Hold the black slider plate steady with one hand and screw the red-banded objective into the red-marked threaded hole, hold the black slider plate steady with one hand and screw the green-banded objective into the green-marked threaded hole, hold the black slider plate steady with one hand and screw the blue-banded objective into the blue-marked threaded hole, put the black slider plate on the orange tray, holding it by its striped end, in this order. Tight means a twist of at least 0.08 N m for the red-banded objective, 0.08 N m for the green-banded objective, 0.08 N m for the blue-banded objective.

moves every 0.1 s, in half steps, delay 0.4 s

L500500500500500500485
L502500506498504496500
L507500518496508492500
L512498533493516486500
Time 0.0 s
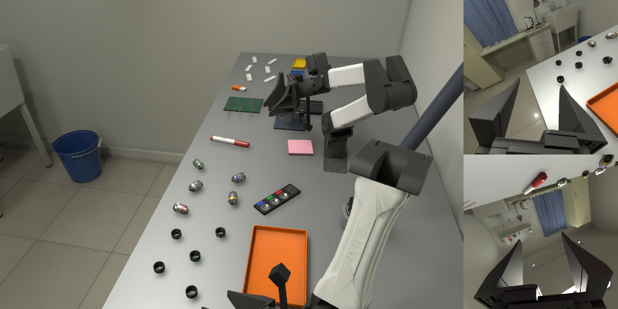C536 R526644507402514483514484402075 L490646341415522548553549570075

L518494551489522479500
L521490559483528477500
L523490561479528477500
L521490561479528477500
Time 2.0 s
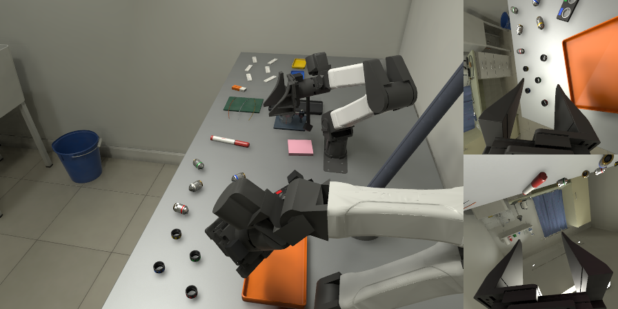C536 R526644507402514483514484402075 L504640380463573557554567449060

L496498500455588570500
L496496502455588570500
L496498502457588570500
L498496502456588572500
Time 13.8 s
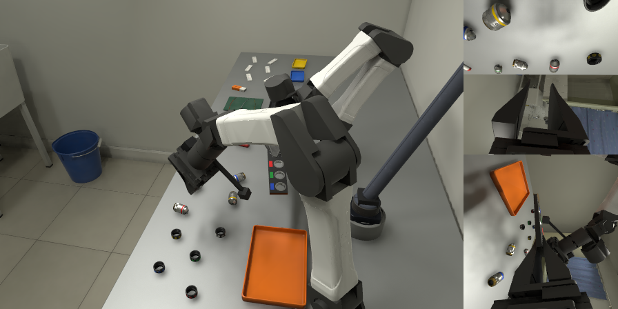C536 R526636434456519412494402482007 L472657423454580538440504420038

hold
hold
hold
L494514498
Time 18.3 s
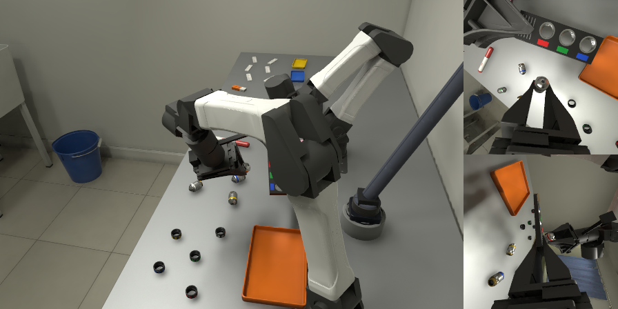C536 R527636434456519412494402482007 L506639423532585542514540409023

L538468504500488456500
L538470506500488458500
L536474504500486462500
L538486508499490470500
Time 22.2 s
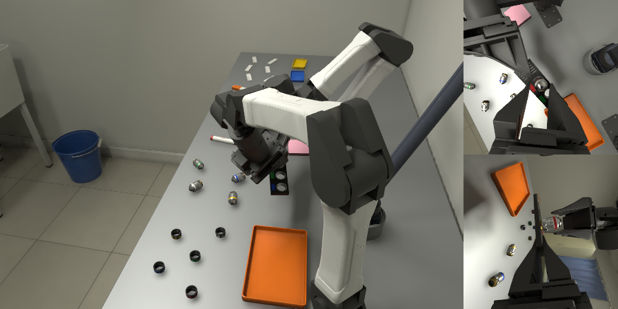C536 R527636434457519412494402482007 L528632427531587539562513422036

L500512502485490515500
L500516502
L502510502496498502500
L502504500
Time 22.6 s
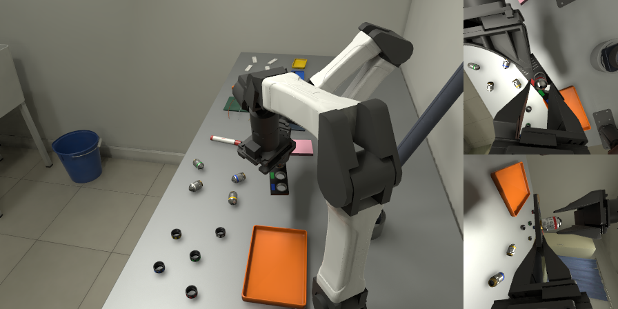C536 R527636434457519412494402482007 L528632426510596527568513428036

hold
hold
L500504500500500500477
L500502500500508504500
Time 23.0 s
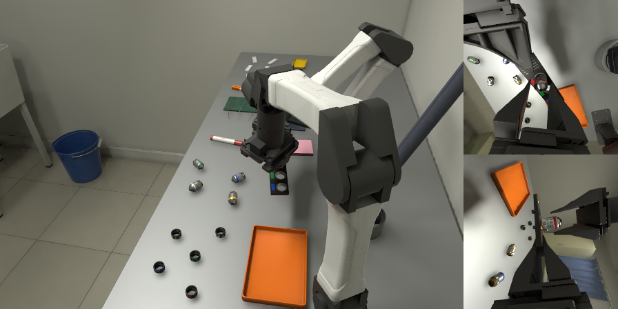C536 R527636434457519412494402482007 L528634426505597523570514430036

L504502502501544512500
L500500500505586520500
L502500500505612526500
L504500500505620528500
L500500500505618528500
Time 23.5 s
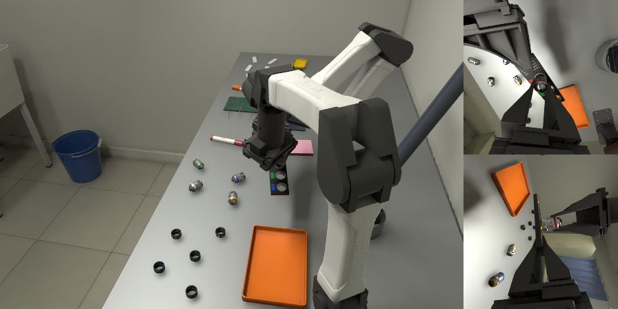C536 R527637434457519412494402482007 L528634426504597523567515427023

L498500500505618528500
L498500498503618528500
L500500498503620528500
L500500498503620528500
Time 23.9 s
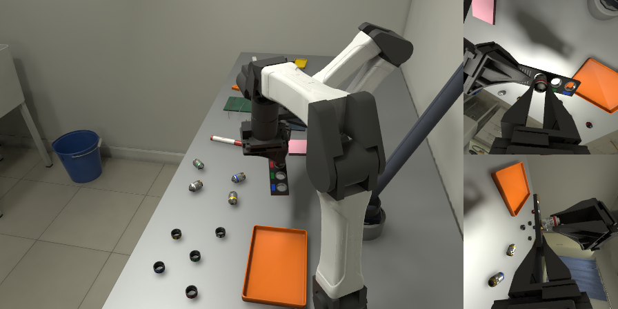C536 R527637434457519412494402481007 L528634426504597523496523403023

L498500500503620526500
L498500498503618526500
L498498498505616526500
L498500498505618528500
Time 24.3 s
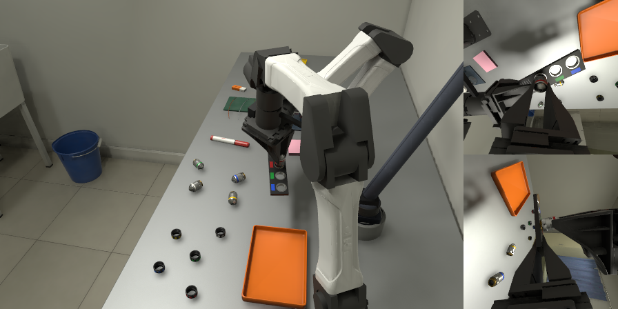C536 R527637434457519412494402481007 L527634426503597523424517438023

L500500498505618528500
L500500500503618528500
L500500500503618528500
L500500500503618528500
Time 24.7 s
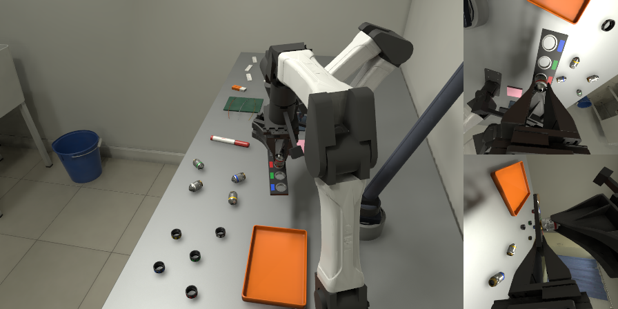C536 R527637434456519412493402482007 L527634426504597523401501513023

L500500500505618528500
L498500500505618526500
L498500500505610526510
L502498500503574518508
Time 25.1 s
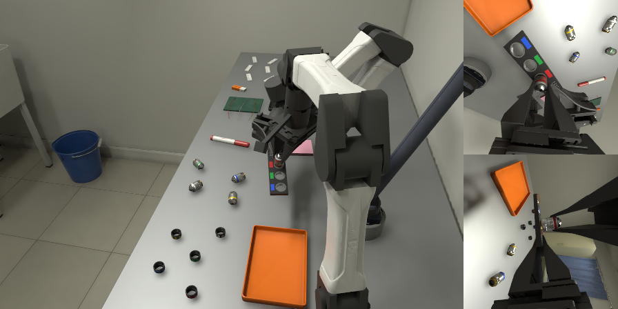C536 R527637434456519412493402482007 L526634426503597523443483580023

L502498498502534508500
hold
hold
hold
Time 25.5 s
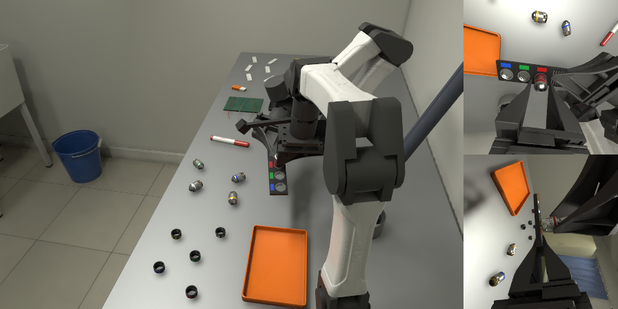C536 R527637434456519412493402482007 L526635426504597523517477596033

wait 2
L496498498499456488500
L496500498495412476500
L496500502495386472500
L498504500493384472500
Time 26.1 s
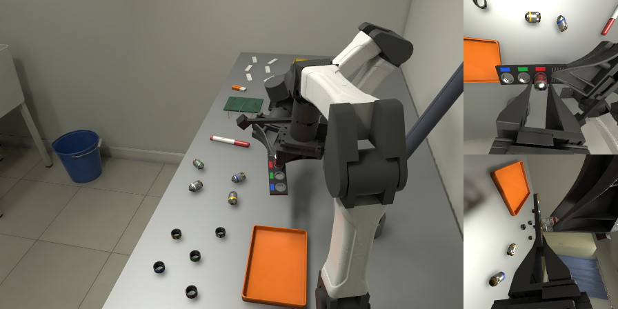C536 R527637434456519412493402482007 L526635426504597523525477594031

L500504498493382472500
L500502498493384472500
L500500498493384472500
L502498500493382472500
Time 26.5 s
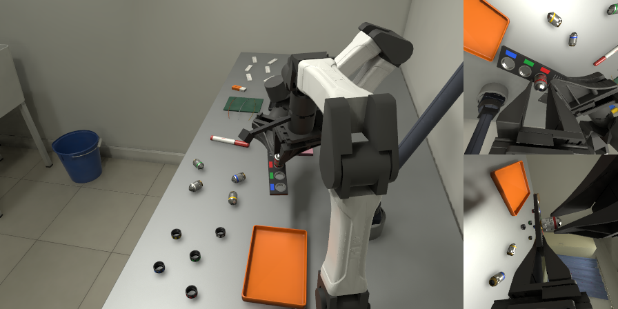C536 R527637434456519412493402482007 L526634426505597523466480592031

L502500500493382472500
L504500500493384472500
L504500498495384472500
L504498498495384472500
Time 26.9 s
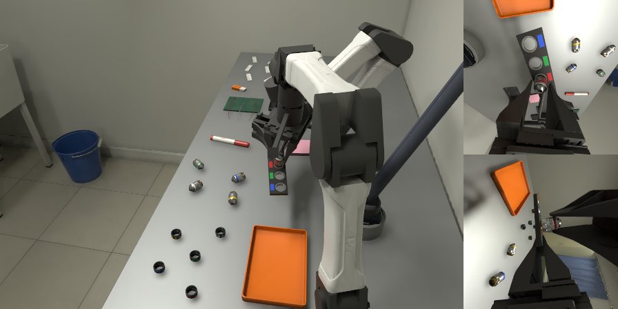C536 R527637434456519412493402482007 L526635426505597523408496539031

L502498500495384472500
L502496502495384472500
L502494502497382472500
L502494502497382472500
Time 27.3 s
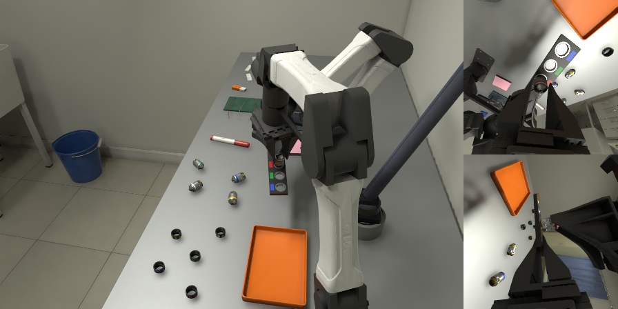C536 R527637434456519412493402482007 L527634425505597523410514460031

L500496504495384472500
L500498506495384472500
L500500504495384472500
L502498502495392474500
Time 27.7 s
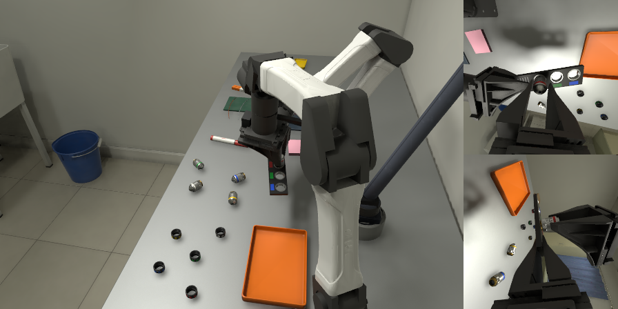C536 R527637434456519412493402482007 L527634426505597523471524407031

L502498502497426484500
L500498500500472494482
L500500500504536508500
L500500498505584520500
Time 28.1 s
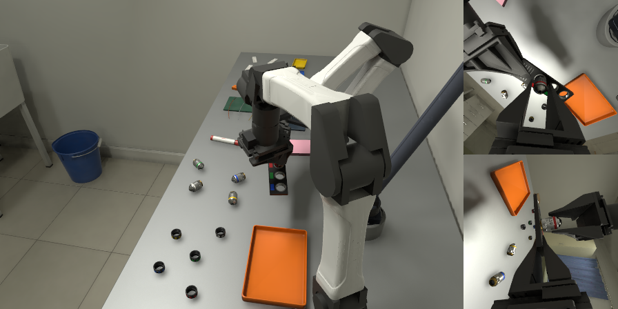C536 R527637434456519412493402482007 L527634426505597523549517415031

L502500498505610526500
L502500498505616526500
L498500498505618528500
L496500498505620528500
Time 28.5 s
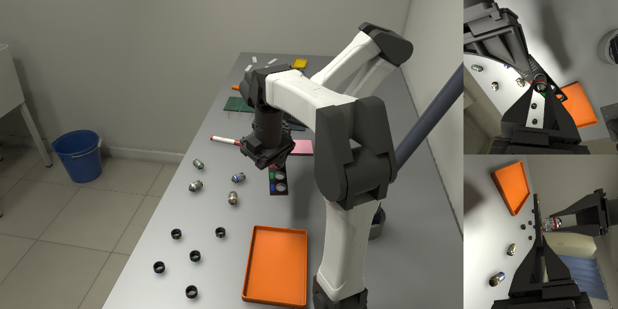C536 R527637434456519412493402482007 L527634426505597523554517417023

L496500498505618528500
L498500498505618528500
L498500498503616528500
L498500498503616528500
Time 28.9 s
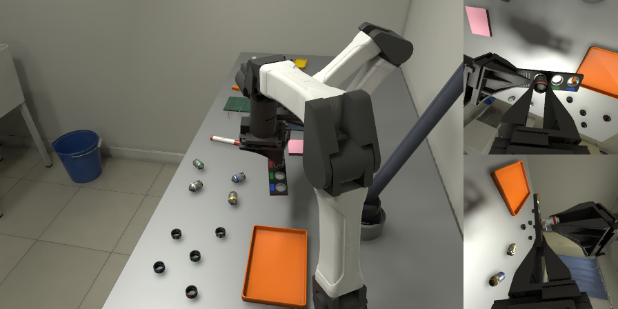C536 R526637434456520412493402482007 L527634426504597523475524406023

L498500498505618528500
L498498498505618528500
L498500498505618528500
L498500498505618528500
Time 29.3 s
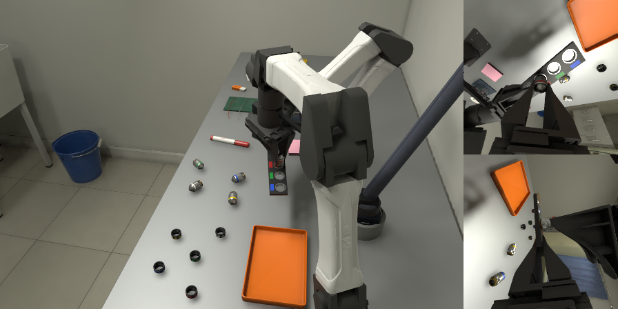C536 R526637434456520412493402482007 L527635426504597523412515455023

L498500498505616528500
L498500498505618530500
L500498500505618530500
R502488498 L500498500503616528500
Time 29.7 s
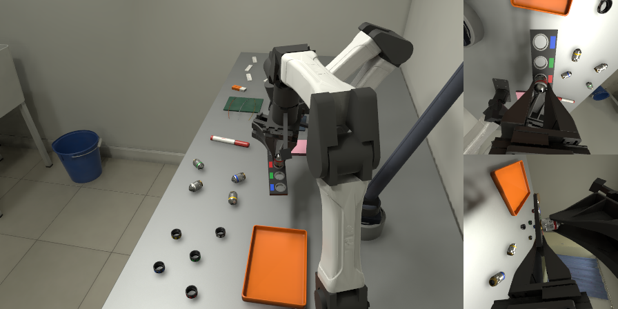C536 R526637434456520412493402482007 L526635426504597523406496534023

L498498500503616528500
L496498498505610528510
L500498498503576518508
R502492498 L500498498502534508500
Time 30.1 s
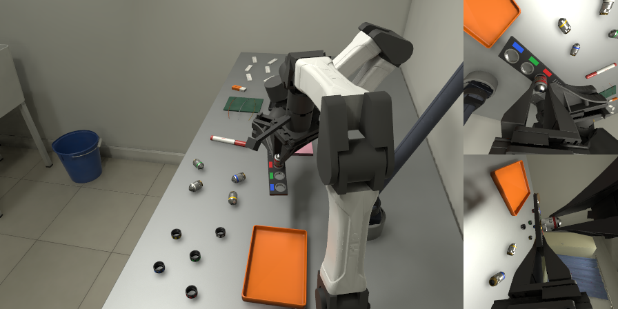C536 R526637434456520412493402482007 L526635426504597523461480590023

hold
L496500496500502502500
hold
L498498498
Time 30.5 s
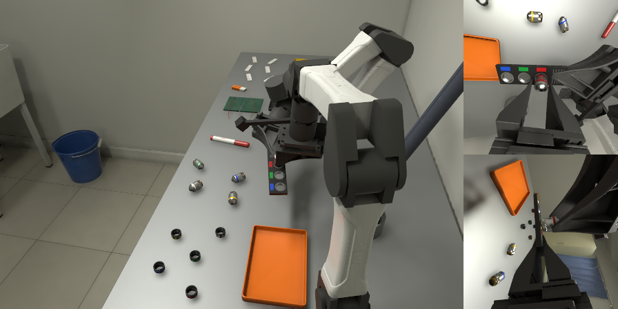C536 R526636434456520412493402482007 L526635426505597523524477594031

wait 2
L498496498498456490500
L500496500495412478500
L496498500495386472500
L498502498493384472500
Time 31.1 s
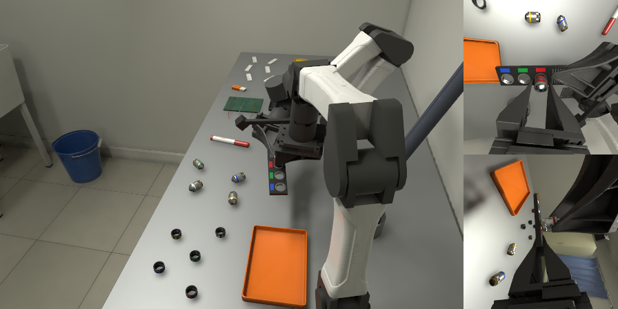C536 R526637434456520412493402482007 L526635426505597522526477594031

L502504496493386472500
L500502498493384472500
L500500498493382472500
L502500500493380472500
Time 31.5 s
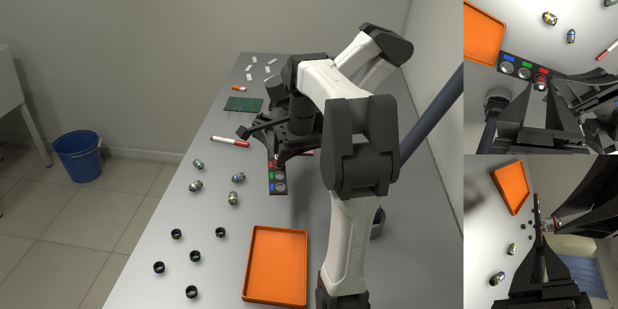C536 R527637434456520412493402482007 L525634426505597523476479595031

L504500500493382472500
L504500498493384472500
L502500500493384472500
L502498500495384472500
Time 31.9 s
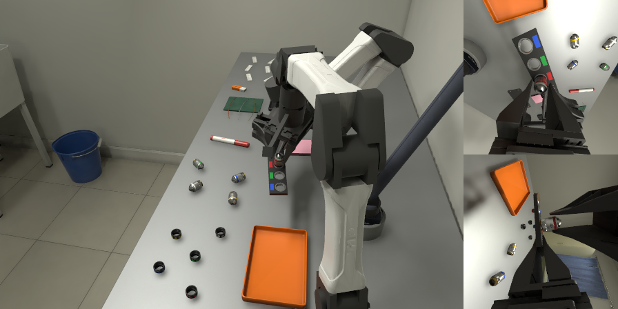C536 R527637434456520412493402482007 L526634426505597523413493548031

L504498502495382470500
L504500500495382470500
L504496502495384472500
L504492502495384472500
